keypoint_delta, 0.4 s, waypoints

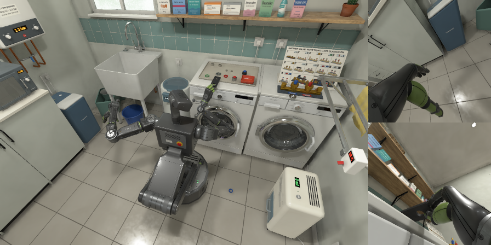R 205 820 1316, 66 -22 72, -6 -97 -24, 2, tips 14 37 124, 22 55 126, 3 55 125, -10 43 56, -22 42 50. L -738 1083 1217, 1 100 0, 99 -1 -10, 96, tips 15 12 123, 21 -106 124, 4 -106 125, -13 -107 122, -28 -104 102. Base. Camera 1700, -4 68 73, 100 5 0

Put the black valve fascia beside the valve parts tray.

R500518501500495499500503501t505527488i498486493m502486491r500500500l501500501 L500500500500500500500500500 B500500500
